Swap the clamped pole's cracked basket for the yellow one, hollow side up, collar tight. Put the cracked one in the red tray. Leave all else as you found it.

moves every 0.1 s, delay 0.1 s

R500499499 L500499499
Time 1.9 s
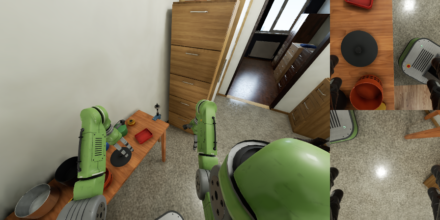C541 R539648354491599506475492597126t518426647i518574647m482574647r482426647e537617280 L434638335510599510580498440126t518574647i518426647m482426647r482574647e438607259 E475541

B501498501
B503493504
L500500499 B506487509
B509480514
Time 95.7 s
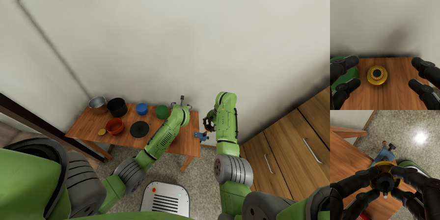C552 R570661343500600500557500418016t518484646i518516647m482516647r482484647e553609269 L523645372517562577598500478073t518545647i518455647m482455646r482544646e462621268 E509552

R500498499501449501500
R499499499501468500500
R499499499
hold
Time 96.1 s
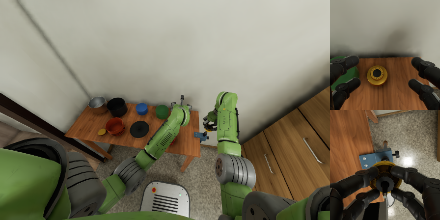C552 R570661343500600500596500472016t518484646i518516647m482516647r482484647e553606268 L523644372517562577598500478073t518545647i518455647m482455646r482544646e462621268 E509552

R500499499500500500500t500503500i500497500m500497500r500503500
Rt500505500i500495500m500494500r500505500
Ri500495500r500505500
Rt500505500i500494500m500494500r500506500
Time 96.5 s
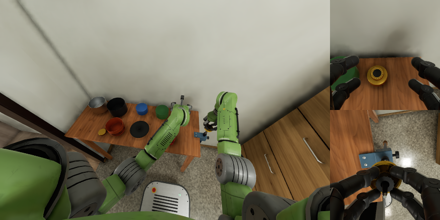C552 R571660343500600500596500474011t518487646i518514647m482514647r482486647e553606268 L523644372517562577598500478073t518545647i518455647m482455646r482544646e462621268 E509552

Rt500505500i500494500m500494500r500506500
Rt500505500i500494500m500494500r500506500
Rt500502499i500496498m500495498r500504498
Rt500508496i500488494m500487493r500512494
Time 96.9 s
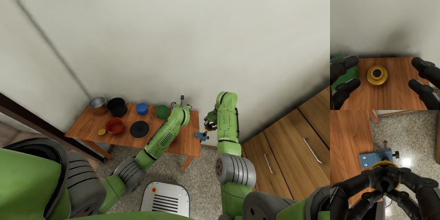C552 R571660343500600500596500473000t518492647i518508647m482508648r482492647e553606268 L523644372517562577598500478073t518545647i518455647m482455646r482544646e462621268 E509552

Rt500516492i500477488m500476487r500523488
Rt500518491i500475486m500474485r500525486
R499499499500504500500
R499499499500523500500m500476487
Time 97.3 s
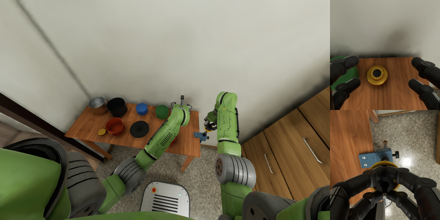C552 R571661343500600500596500473000t519494646i518505646m482505646r482495646e553606268 L523644372517562577598500478073t518545647i518455647m482455646r482544646e462621267 E509552

R499499499500543500500i500477487
R499499499500553500500
R499499499500555499500r500521488
R499499499500554499500
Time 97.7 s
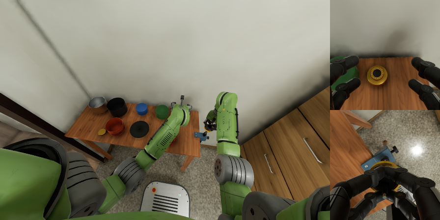C552 R570661343499600500568500427000t519496645i518503645m482503646r482497645e553609268 L523644372517562577598500478073t518545647i518455647m482455646r482544646e462621267 E509552

R499499500500554500500
R499499499500555500500
R499499499500555500500
R499499499500554500500m500477486
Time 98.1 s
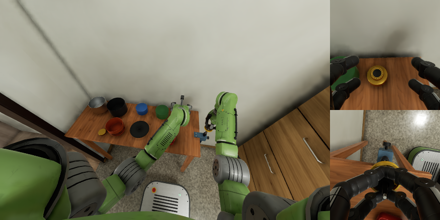C552 R570661343500600500492500400000t519496645i518502645m482504646r482498645e553613269 L523644372517562577598500478073t518545647i518455647m482455646r482544646e462621268 E509552

R499499499499554500500
R500499499499555500500
R500499499500555500500
R499499499500554500500
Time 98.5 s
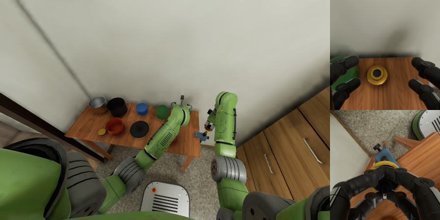C552 R570661343500600500421500438000t519496645i518502645m482504646r482498645e553618270 L523644372517562577598500478073t518545647i518455647m482455646r482544646e462621267 E509552

R499499499500554500500
R500499499499555500500e500502503
R500499499499554500500e500498502
R499499499500554500500e500499501
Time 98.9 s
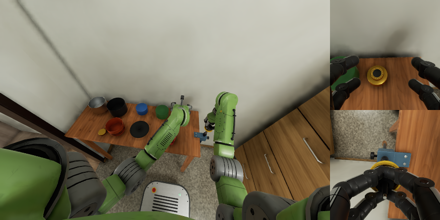C552 R570661343500600500401500517000t519496645i518502645m482504646r482498645e553621271 L523645372517562577598500478073t518545647i518455647m482455646r482544646e462621267 E509552

R499499499500555499500
R500499499500555500500e500501503
R499499499500554500500e500497500 Le500499501
R499499499500554500500
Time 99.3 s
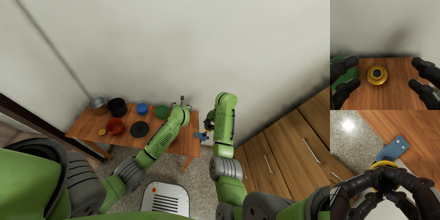C552 R570662343500600500445500584000t519496645i518502645m482504646r482498645e553622271 L523645372517562577598500478073t518545647i518455647m482455646r482544646e462621267 E509552

R499499499500555500500
R499499499500555500500
R499499499500555500500
R499499499500555500500
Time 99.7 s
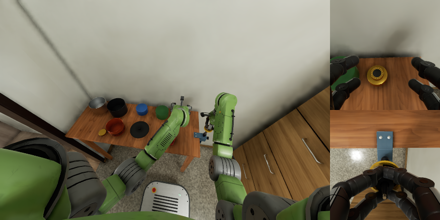C552 R570662343500600500524500597000t519494646i518501644m482506647r482499644e553625272 L523646372517562577598500478073t518545647i518455647m482455646r482544646e461622267 E509552

R499498499500554500500
R499498498500555500500
R499498499500551500500i500483490
R499498499500532500500
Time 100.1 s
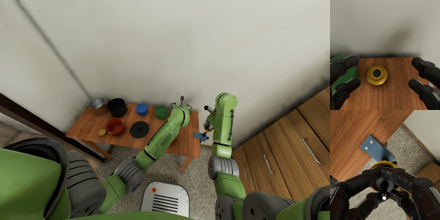C552 R570662343500600500588500548000t519492647i518499643m482508647r482501643e554628273 L523646372517562577598500478073t518545647i518455647m482455646r482544646e461622267 E509552

R499499499500512500500
hold
Rm500471484
Rm500471484r500515491
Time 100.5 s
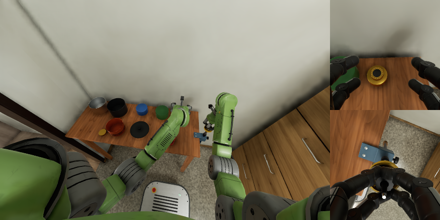C552 R571662343500600500598500521000t519490648i518499643m482510648r482502643e554628273 L523646372517562577598500478073t518545647i518455647m482455646r482544646e462622268 E509552

Rt500514492i500491494m500479488r500507495
Rt500502497i500506501m500494495r500492501
Rt500494499i500517503m500505498r500482504
Rt499494499i500519504m500506499r500479505
Ri500521505r500476507
Ri500514503r500475506
